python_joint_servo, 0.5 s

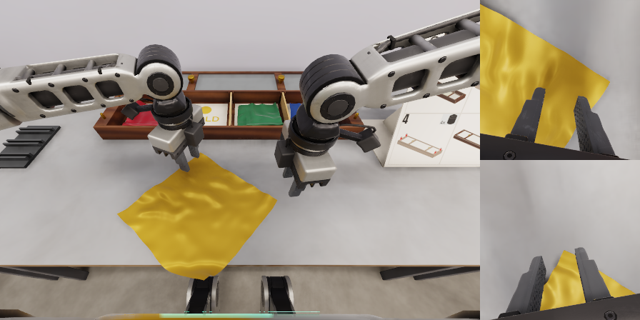R joints 112 34 -116 128 97 -69 -9, 319 -106 75, 0 0 -100, -99 -13 0, 34. L joints 82 38 -86 113 84 -91 -38, 391 119 58, 0 0 -100, 92 -38 0, 34. Torso joints 322. Base. Head 0 52. Camera 115 0 408, 62 0 -79, 0 -100 0
right.servo_j([1.956, 0.598, -2.018, 2.234, 1.690, -1.206, -0.159])
right.gripper.move(0.034)
left.servo_j([1.430, 0.670, -1.506, 1.970, 1.462, -1.593, -0.670])
left.gripper.move(0.034)
torso.move(0.322)
base.move(0.000, 0.000, 0.000)
head.move(0.002, 0.906)

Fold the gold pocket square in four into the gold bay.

right.servo_j([1.938, 0.504, -2.033, 2.221, 1.666, -1.155, 0.272])
left.servo_j([1.428, 0.604, -1.524, 1.797, 1.450, -1.565, -1.003])
